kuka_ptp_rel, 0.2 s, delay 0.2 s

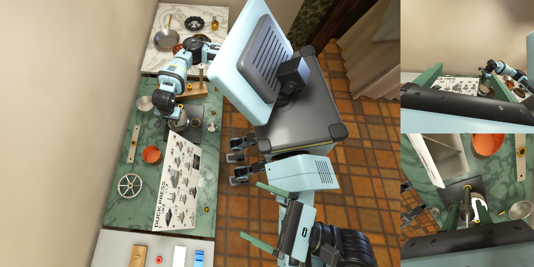R joints 112 25 -82 94 -91 97 -6, 506 -88 981, 0 0 -100, 97 -25 0, 39. L joints 55 69 59 142 -70 89 37, 265 332 1328, 87 -47 -15, -46 -88 8, 110. Torso joints 428. Base. Camera 390 316 1801, -3 -37 -93, -100 8 0

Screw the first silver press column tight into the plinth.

R: PTP_REL {A1 -0.03, A2 0.00, A3 0.05, A4 0.02, A5 -0.08, A6 0.05, A7 -24.84}
